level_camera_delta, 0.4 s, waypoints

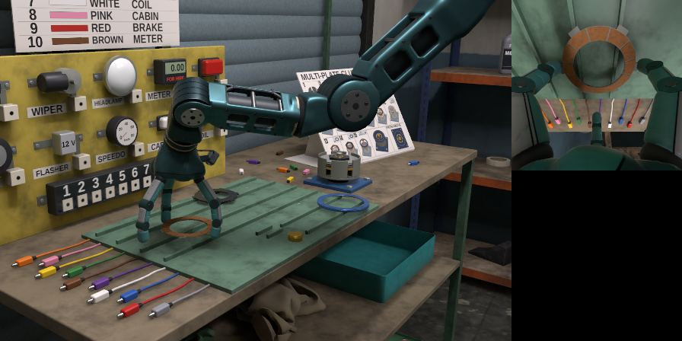R -143 366 958, -6 99 -8, 38 -5 -92, 125, tips 0 -66 152, 63 37 152, -64 37 153. Base. Camera 414, 0 26 97, 100 -1 0

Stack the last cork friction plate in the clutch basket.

R596475626499513500485t500505500i494496501m500501500
